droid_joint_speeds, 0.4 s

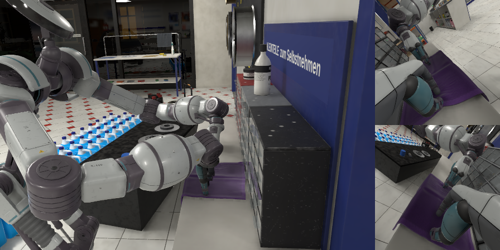R joints 89 47 -72 95 100 -59 -48, 711 -115 853, 1 6 -100, 8 99 6, 20, tips 21 30 153, 22 87 154, 9 54 93. L joints 74 35 -46 89 88 -80 -56, 723 97 851, 0 -6 -100, 6 100 -6, 0, tips 22 -43 151, 24 -73 152, 9 -54 86. Torso joints 443. Camera 765 -1116 1422, -11 95 -31, 99 10 -5

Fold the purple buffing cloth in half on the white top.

[0.00, -0.02, 0.00, 0.00, -0.01, 0.00, 0.02, 0.90, -0.003, 0.012, 0.000, 0.001, -0.018, 0.000, 0.000, 0.000, 0.000, 0.00, -0.02, -0.01, -0.01, -0.01, 0.01, 0.00, 1.00, 0.004, -0.037, -0.011, 0.009, 0.038, -0.011, 0.000, -0.001, -0.015, 0.000]
